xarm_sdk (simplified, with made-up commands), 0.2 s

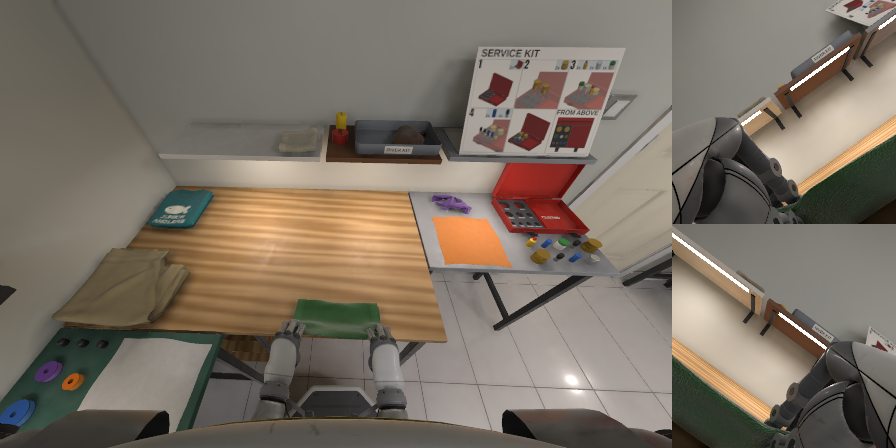R 322 -105 60, 74 0 -67, 67 1 74, 1, tips 16 38 135, 26 54 136, 4 56 136, -11 51 131. L 334 104 60, 74 -9 -67, -66 7 -75, 1, tips 16 -37 135, 26 -55 136, 6 -55 137, -11 -51 131. Base. Head 0 48. Camera 129 0 737, 67 0 -74, 0 -100 0
right.set_servo_cartesian([322.2, -104.8, 60.2, 132.2, 0.1, 90.4])
right.set_gripper_position(5)
right.move_thumb(16.4, 38.2, 135.1)
right.move_index(25.9, 54.3, 135.8)
right.move_middle(4.4, 55.6, 136.3)
right.move_ring(-11.2, 51.0, 130.9)
left.set_servo_cartesian([333.8, 104.4, 60.5, -131.8, -0.2, -96.5])
left.set_gripper_position(11)
left.move_thumb(16.4, -37.4, 134.5)
left.move_index(26.1, -54.9, 136.0)
left.move_middle(6.1, -54.9, 137.0)
left.move_ring(-11.3, -51.4, 131.0)
base.move(0.0, 0.0, 0.0)
head.move(-0.1, 48.1)

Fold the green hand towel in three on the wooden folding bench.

right.set_servo_cartesian([328.9, -105.7, 72.2, 135.3, 0.1, 90.4])
right.set_gripper_position(0)
right.move_thumb(23.5, 85.6, 109.0)
right.move_index(17.5, 27.9, 122.0)
right.move_middle(5.2, 40.3, 127.7)
right.move_ring(-11.2, 50.9, 130.8)
left.set_servo_cartesian([340.3, 103.7, 72.3, -135.4, -0.1, -96.5])
left.set_gripper_position(0)
left.move_thumb(23.4, -83.4, 109.5)
left.move_index(17.3, -27.1, 121.0)
left.move_middle(5.2, -37.6, 127.3)
left.move_ring(-11.3, -51.6, 131.3)
